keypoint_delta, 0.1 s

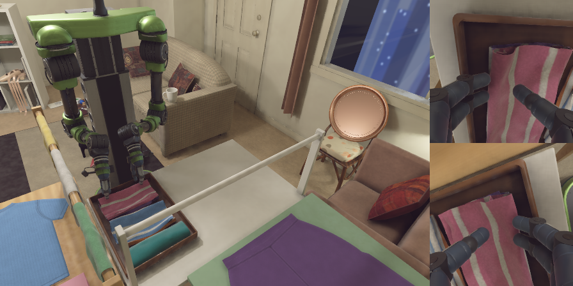R -449 940 855, 4 97 -25, -40 24 88, 27, tips 0 -23 146, 12 21 147, -12 21 147. L -322 940 949, 6 97 -24, 55 -23 -80, 27, tips 0 22 146, 12 -21 147, -12 -21 147. Base. Camera 1004, 3 59 80, 100 -5 0

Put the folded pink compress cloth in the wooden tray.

R501482505500498494497500502t500499500i500502500m500502500 L500481504503500497498502504t500502500i500498500m500498500 B500500500
